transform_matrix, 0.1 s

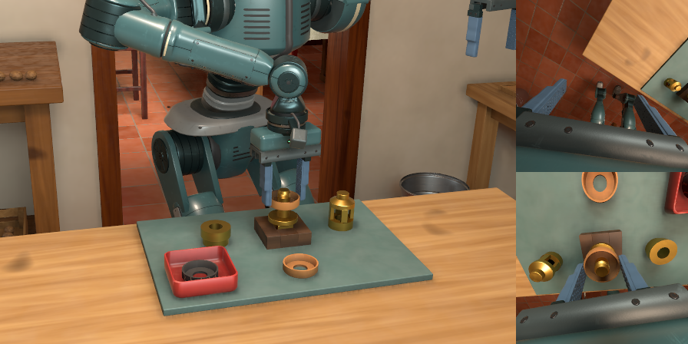R 457 -239 93, 1 0 -100, -21 -98 0, 54. L 511 210 312, 0 0 -100, 0 -100 0, 110. Base. Camera 1346 -964 605, -74 56 -38, 59 81 3
right matrix: 0.977 -0.214 0.007 0.457 -0.214 -0.977 0.001 -0.239 0.007 -0.002 -1.000 0.093; gripper: 0.054
left matrix: 1.000 0.001 0.001 0.511 0.001 -1.000 0.000 0.210 0.001 0.000 -1.000 0.312; gripper: 0.110
base: 0.000 0.000 0.000

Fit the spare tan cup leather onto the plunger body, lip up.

right matrix: 0.977 -0.214 0.008 0.457 -0.214 -0.977 0.002 -0.238 0.008 -0.004 -1.000 0.077; gripper: 0.052
